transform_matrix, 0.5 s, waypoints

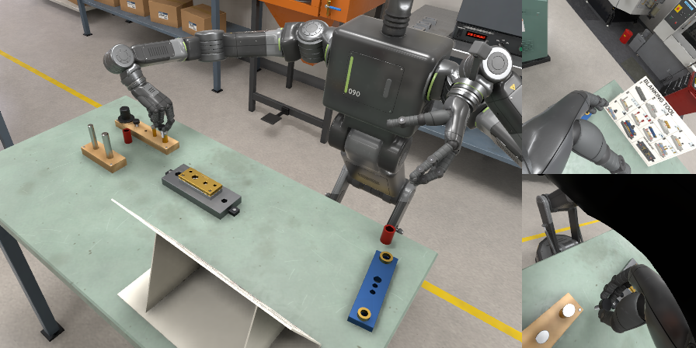R 399 -497 119, 0 0 -100, -28 96 0, 14, tips 15 30 124, 24 59 125, 6 60 126, -10 43 56, -22 42 51. L 405 214 370, 57 -68 -47, -55 -73 40, 96, tips 15 12 123, 21 -106 124, 4 -106 125, -13 -107 122, -28 -104 102. Base. Camera 1087 369 816, -63 -45 -63, -61 79 5
right matrix: -0.960 -0.281 0.002 0.399 -0.281 0.960 -0.002 -0.497 -0.001 -0.002 -1.000 0.119; gripper: 0.014; thumb: 0.015 0.030 0.124; index: 0.024 0.059 0.125; middle: 0.006 0.060 0.126; ring: -0.010 0.043 0.056; little: -0.022 0.042 0.051
left matrix: 0.613 -0.551 0.566 0.405 -0.035 -0.734 -0.678 0.214 0.789 0.396 -0.469 0.370; gripper: 0.096; thumb: 0.015 0.012 0.123; index: 0.021 -0.106 0.124; middle: 0.004 -0.106 0.125; ring: -0.013 -0.107 0.122; little: -0.028 -0.104 0.102
base: 0.000 0.000 0.000

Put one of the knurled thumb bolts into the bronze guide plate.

right matrix: -0.658 -0.753 0.002 0.417 -0.753 0.658 -0.001 -0.432 0.000 -0.002 -1.000 0.120; gripper: 0.000; thumb: 0.015 0.044 0.121; index: 0.023 0.053 0.123; middle: 0.006 0.052 0.123; ring: -0.010 0.043 0.055; little: -0.021 0.041 0.051
left matrix: 0.613 -0.552 0.566 0.405 -0.035 -0.734 -0.678 0.214 0.790 0.396 -0.469 0.370
